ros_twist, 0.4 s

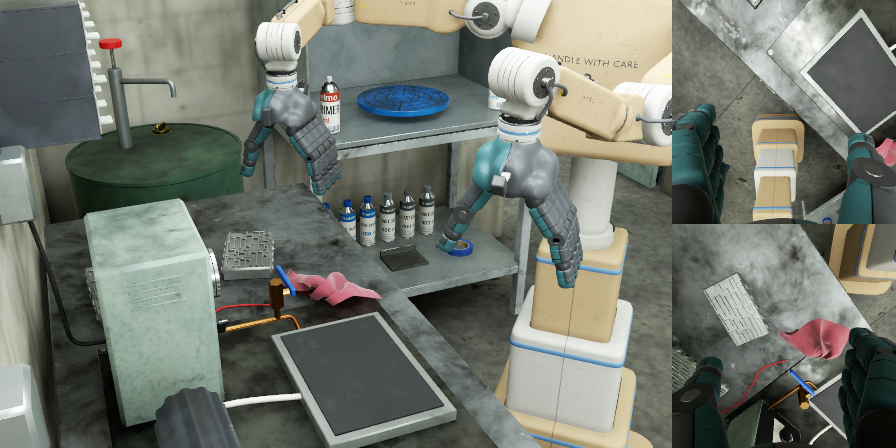R 375 -572 255, -1 1 -100, -5 100 1, 156, tips 0 -93 181, 43 89 184, 14 89 184, -14 89 184, -43 89 184. L 621 -62 294, 0 0 -100, 0 -100 0, 156, tips 0 97 180, 43 -93 183, 14 -93 183, -14 -93 183, -43 -93 183. Camera 1656 127 837, -82 -38 -44, -41 91 -2

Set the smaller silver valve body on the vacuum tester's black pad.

right_twist: {linear: {x: -0.058, y: -0.180, z: -0.175}, angular: {x: 0.04, y: -0.02, z: 0.71}}
right_gripper: {position: 0.142}
right_thumb: {thumb_x: 0.000, thumb_y: 0.031, thumb_z: 0.009}
right_index: {index_x: 0.000, index_y: -0.013, index_z: 0.003}
right_middle: {middle_x: 0.000, middle_y: -0.013, middle_z: 0.003}
right_ring: {ring_x: 0.000, ring_y: -0.013, ring_z: 0.003}
right_little: {little_x: 0.000, little_y: -0.013, little_z: 0.003}
left_twist: {linear: {x: -0.001, y: -0.001, z: 0.000}, angular: {x: 0.00, y: 0.00, z: 0.00}}
left_gripper: {position: 0.156}
left_thumb: {thumb_x: 0.000, thumb_y: 0.000, thumb_z: 0.000}
left_index: {index_x: 0.000, index_y: 0.000, index_z: 0.000}
left_middle: {middle_x: 0.000, middle_y: 0.000, middle_z: 0.000}
left_ring: {ring_x: 0.000, ring_y: 0.000, ring_z: 0.000}
left_little: {little_x: 0.000, little_y: 0.000, little_z: 0.000}
